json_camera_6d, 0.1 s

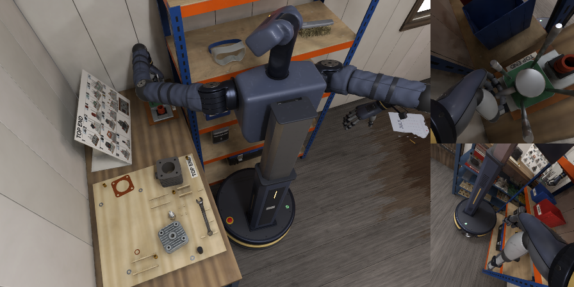R 691 -84 1315, 3 55 83, -100 9 -2, 96, tips 15 -12 123, 21 106 124, 4 106 125, -13 107 122, -28 104 102. L -335 -302 1502, -29 77 56, -87 3 -50, 3, tips 17 -33 107, 18 -58 107, 6 -45 63, -10 -43 55, -22 -42 51. Base. Camera 1135, -4 -55 -83
{"right": {"position": [0.691, -0.084, 1.315], "rotation": [0.091, 0.827, -0.554, -0.995, 0.095, -0.023], "gripper": 0.096, "thumb": [0.015, -0.012, 0.123], "index": [0.021, 0.106, 0.124], "middle": [0.004, 0.106, 0.125], "ring": [-0.013, 0.107, 0.122], "little": [-0.028, 0.104, 0.102]}, "left": {"position": [-0.335, -0.302, 1.502], "rotation": [0.401, 0.635, -0.661, -0.868, 0.032, -0.496], "gripper": 0.003, "thumb": [0.017, -0.033, 0.107], "index": [0.018, -0.058, 0.107], "middle": [0.006, -0.045, 0.063], "ring": [-0.010, -0.043, 0.055], "little": [-0.022, -0.042, 0.051]}, "base": [0.000, 0.000, 0.000]}

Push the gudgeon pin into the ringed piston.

{"right": {"position": [0.691, -0.084, 1.315], "rotation": [0.091, 0.827, -0.554, -0.995, 0.095, -0.023], "gripper": 0.096, "thumb": [0.015, -0.012, 0.123], "index": [0.021, 0.106, 0.124], "middle": [0.004, 0.106, 0.125], "ring": [-0.013, 0.107, 0.122], "little": [-0.028, 0.104, 0.102]}, "left": {"position": [-0.334, -0.300, 1.503], "rotation": [0.401, 0.635, -0.660, -0.867, 0.032, -0.497], "gripper": 0.000, "thumb": [0.018, -0.039, 0.104], "index": [0.019, -0.052, 0.104], "middle": [0.007, -0.045, 0.063], "ring": [-0.011, -0.043, 0.056], "little": [-0.021, -0.041, 0.052]}, "base": [0.000, 0.000, 0.000]}
